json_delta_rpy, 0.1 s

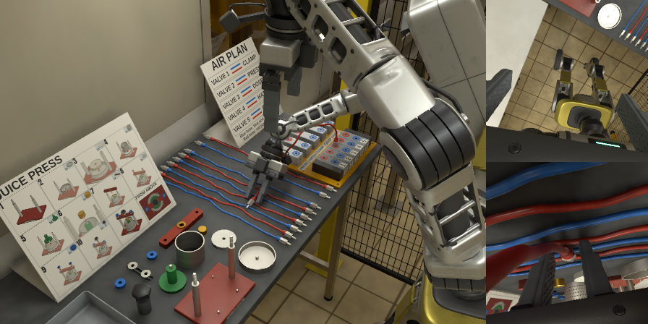R 532 -185 22, 15 62 -77, -97 23 0, 27. L 361 182 564, 0 0 -100, 0 -100 0, 110. Base. Camera 183 828 952, 28 -75 -60, -93 -36 0

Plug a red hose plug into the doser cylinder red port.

{}
